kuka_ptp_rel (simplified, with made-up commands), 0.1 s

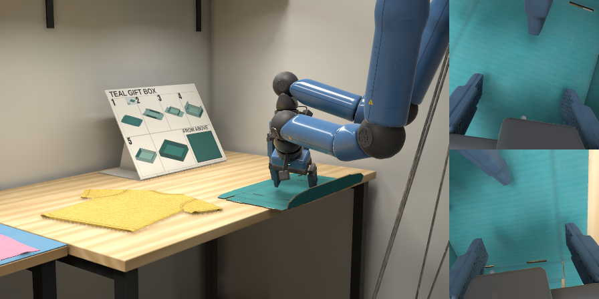R joints -10 13 93 1 -110 -74, 494 -140 71, -7 1 -100, 99 -10 -7, 94. L joints -25 0 94 29 -72 -64, 436 -66 28, 14 -58 -81, -99 -11 -9, 94. Torso joints 699. Base. Camera -302 1498 414, 52 -84 -17, -85 -53 0

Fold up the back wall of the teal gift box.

R: PTP_REL {A1 0.70, A2 2.94, A3 -4.84, A4 0.58, A5 -0.11, A6 -0.70}
L: PTP_REL {A1 -0.04, A2 0.01, A3 -0.23, A4 0.01, A5 0.22, A6 -0.08}
